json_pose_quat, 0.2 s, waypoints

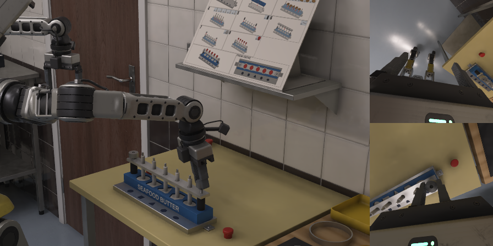R 158 -662 128, 15 -13 -98, -64 -77 0, 27. L 401 -48 248, 0 0 -100, 0 -100 0, 110. Base. Camera -1106 -1205 757, 86 40 -32, 43 -90 0
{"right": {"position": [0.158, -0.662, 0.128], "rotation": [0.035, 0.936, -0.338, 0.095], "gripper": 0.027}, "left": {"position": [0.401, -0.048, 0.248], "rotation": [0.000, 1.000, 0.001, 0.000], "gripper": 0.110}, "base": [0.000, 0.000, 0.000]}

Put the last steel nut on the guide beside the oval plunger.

{"right": {"position": [0.158, -0.662, 0.122], "gripper": 0.001}}
